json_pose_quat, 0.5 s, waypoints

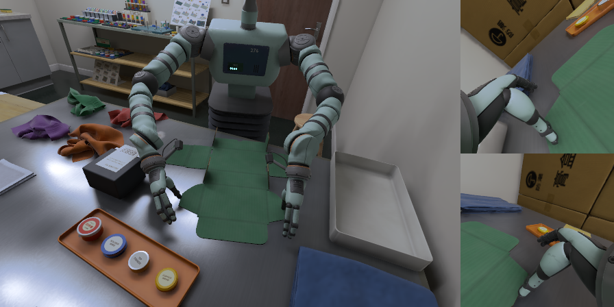R 739 -158 27, 19 56 -81, 97 -1 23, 81, tips 5 -13 101, 18 89 104, 3 89 105. L 746 131 19, 19 -9 -98, -98 3 -19, 81, tips 7 13 102, 18 -89 104, 4 -90 106. Base. Camera 1133 -25 509, -80 -1 -59, -6 100 7
{"right": {"position": [0.739, -0.158, 0.027], "rotation": [0.128, -0.650, -0.693, -0.283], "gripper": 0.081, "thumb": [0.005, -0.013, 0.101], "index": [0.018, 0.089, 0.104], "middle": [0.003, 0.089, 0.105]}, "left": {"position": [0.746, 0.131, 0.019], "rotation": [0.039, -0.689, 0.717, -0.096], "gripper": 0.081, "thumb": [0.007, 0.013, 0.102], "index": [0.018, -0.089, 0.104], "middle": [0.004, -0.090, 0.106]}, "base": [0.000, 0.000, 0.000]}

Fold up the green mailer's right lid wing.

{"right": {"position": [0.742, -0.140, 0.049], "rotation": [0.142, -0.649, -0.685, -0.300], "gripper": 0.077, "thumb": [0.029, -0.007, 0.104], "middle": [0.003, 0.089, 0.106]}, "left": {"position": [0.746, 0.129, 0.009], "rotation": [0.047, -0.693, 0.711, -0.110], "gripper": 0.074, "thumb": [0.029, 0.003, 0.105], "middle": [0.004, -0.089, 0.106]}}
